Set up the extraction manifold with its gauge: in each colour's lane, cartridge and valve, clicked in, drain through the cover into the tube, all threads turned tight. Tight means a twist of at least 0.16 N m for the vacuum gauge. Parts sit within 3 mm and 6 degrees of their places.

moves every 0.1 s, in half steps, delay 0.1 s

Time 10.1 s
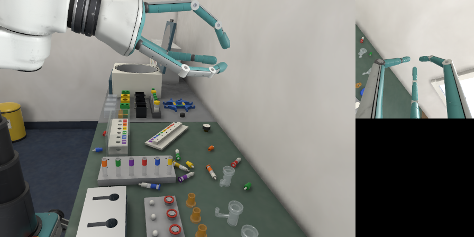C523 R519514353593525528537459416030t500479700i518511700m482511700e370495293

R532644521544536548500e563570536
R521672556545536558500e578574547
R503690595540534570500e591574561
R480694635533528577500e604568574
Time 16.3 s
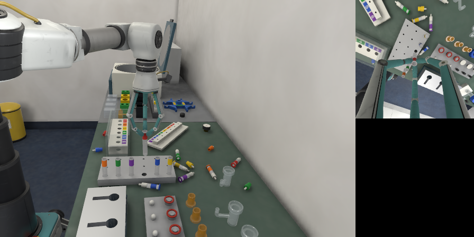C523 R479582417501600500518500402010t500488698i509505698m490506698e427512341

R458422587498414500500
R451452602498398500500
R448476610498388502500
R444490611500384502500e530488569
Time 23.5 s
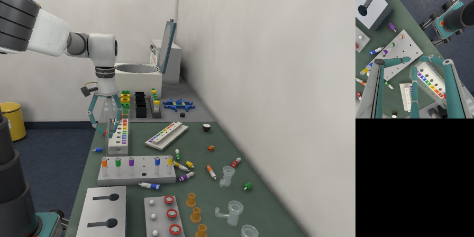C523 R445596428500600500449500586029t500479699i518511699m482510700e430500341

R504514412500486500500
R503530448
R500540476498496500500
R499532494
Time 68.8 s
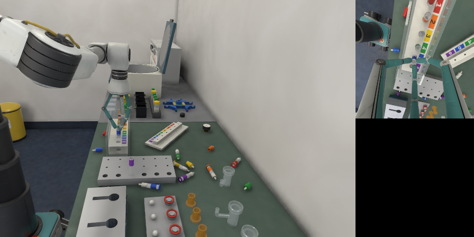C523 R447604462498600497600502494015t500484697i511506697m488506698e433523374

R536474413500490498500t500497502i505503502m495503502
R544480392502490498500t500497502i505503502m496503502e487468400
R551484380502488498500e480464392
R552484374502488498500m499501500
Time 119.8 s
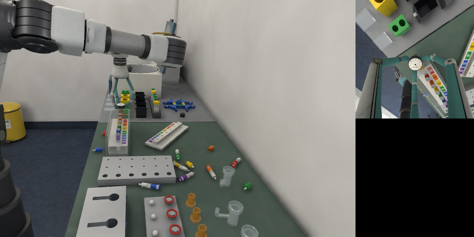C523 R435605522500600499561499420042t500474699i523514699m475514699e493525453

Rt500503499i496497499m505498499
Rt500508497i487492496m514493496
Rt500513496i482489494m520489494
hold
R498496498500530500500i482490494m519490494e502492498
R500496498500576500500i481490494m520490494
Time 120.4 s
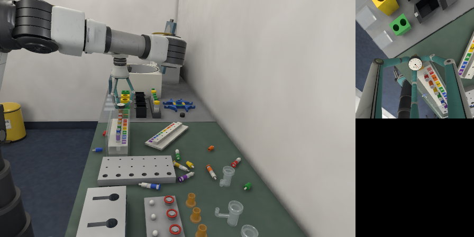C523 R435606522500600499563499422036t500478698i522512699m477512699e493525453

R500496498500618500500t500512496i480490493m520489493
R500498498500638500500t500513496i479490493m520488493
R500496496500644500500
R500496496500646500500i478490493m521488493
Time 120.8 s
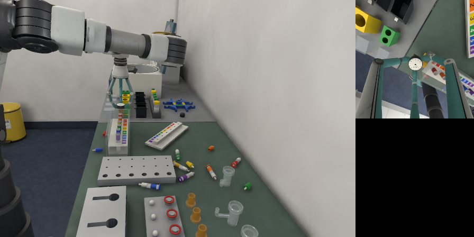C523 R435606522499600499511499401036t500478698i522512699m478513699e494525452

R498496496500646498500t500514496i477490492m521487493
R499496494500646498500
R496496496500646500500i476490492m522487492e502496496
R496496496500646500500t500516495i474489491m523486491
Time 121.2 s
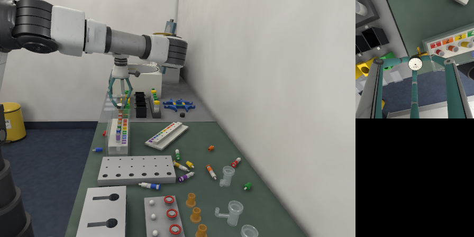C523 R435606522499600500431499428036t500478698i522512699m478512699e494525451

R494496495500646500500t500517494i473488490m525486490
R494496495500646500500
R494496495500646500500m525486491
R494496497500646500500
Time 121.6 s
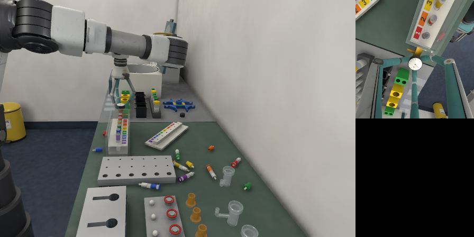C523 R436606521499600500400499496036t500478698i522512699m478512699e494525451

R494496497500646500500
R492496499500646500500e498500504
R494496499500646500500
R494496499500646500500
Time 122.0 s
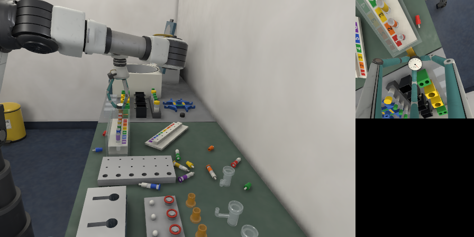C523 R435606521500600501433499574036t500477698i521511699m477511699e494526451

R494496501500646500500t500518495i474490491m526488491
R494496501500646500500
R494496501500646500500
R496496502500646498500
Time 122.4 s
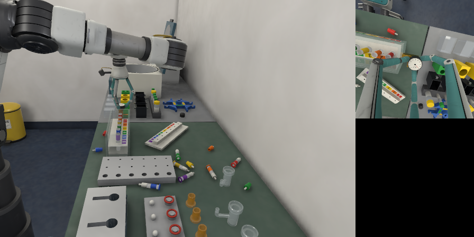C523 R435606521501600500524500597036t500478698i521512699m477511699e494527451

R496496504500646498500e500500502
R498496504500648500500
R500496502502648500500
R500496502502646500500
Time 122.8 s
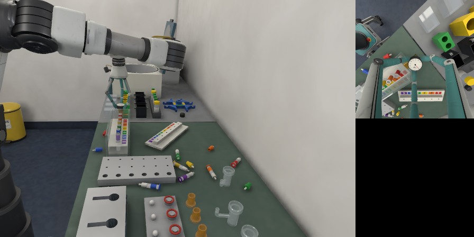C523 R434606521501600499590499543036t500478698i520513699m476512699e493528452

R500496500500616500500t500516495i475487490m527487490
R500496500500568500500
hold
hold
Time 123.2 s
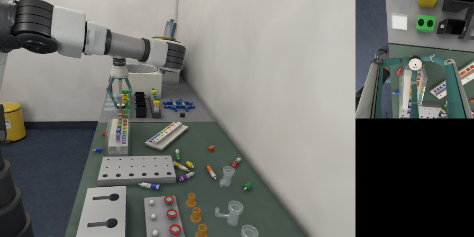C523 R435606522500600499597499474036t500478698i521513699m477512699e493529452

hold
Rt500515496i475488491m526488491
Rt500507498i488494496m513494496
Rt500499500i500500501m500500501
Ri501500500m499500500
Rt500499500i501501500m499501500
R498498498t500498500i502501499m499501499
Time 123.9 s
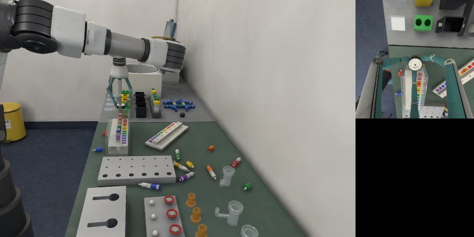C523 R435606522500600499596499471040t500476698i522513699m474513700e493529452

Rt500497500
Rt500498500i502501500m499501500
hold
R498498496500470500500t500499500
R496498496500424500500t500498500i501500500m501500500
R496498496500382500500t500497501m501501500
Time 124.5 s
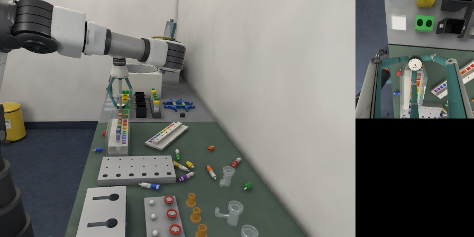C523 R435606522500600499598499480045t500473698i524515699m473514699e493529452

R496496496500362500500i502501500
R498496496500356500500t500498501i501501501e504488496
R499496494500354500500
R499496494502354500500
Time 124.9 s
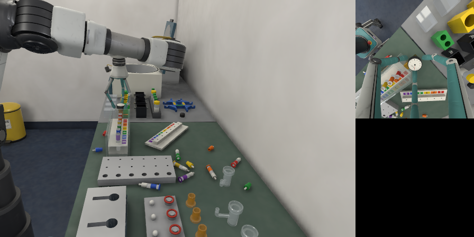C523 R435606522501600500582499557048t500470699i526515699m474515699e493528452

R498498496502354500500
R500498496500354500500
R500498496500354500500
R500498498500354500500
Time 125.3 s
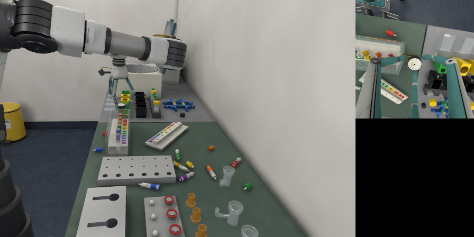C523 R435606521501600501508499600048t500470699i526516700m474515699e494527451

R500496498500354500500
R502496498500354500500e504488496
R502496498500356500500
R502498498500356500500
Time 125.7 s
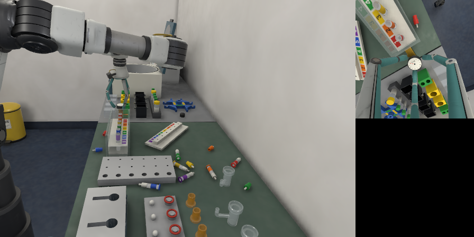C523 R435606521500600501429499570048t500470699i526516700m474515699e494526451

R500498498500354500500
R500498500502354500500
R498498502502354500500
R498498500502354500500
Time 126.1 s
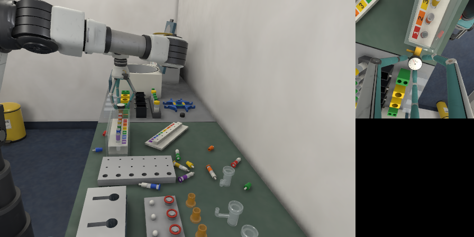C523 R435606521499600501400499491048t500470699i526516700m474515699e495525450

R498498500500354500500
R498496500500354498500e497494506
R498496502500354498500
R496496500500354500500
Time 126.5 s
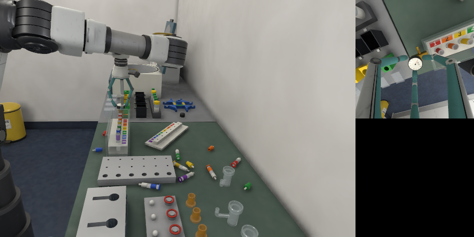C523 R435606522498600500435499424048t500470699i526516700m474515699e494525451

R496498500500354500500
R496498500500354500500
R494498499502354500500i499499500
R494496497500384500500t500505500i495497500m504498500
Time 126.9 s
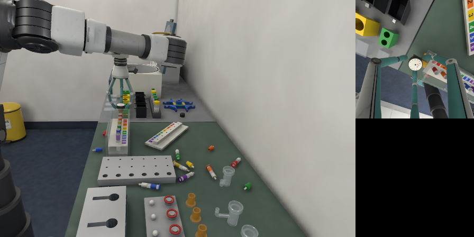C523 R435606522500600499516499401048t500470699i526516700m474515699e493525452

R496496498500432500500
Rt500505500i495497500m504498500
R498498498t500501500i499499499m501500500
Rt500505499i492495498m508496498
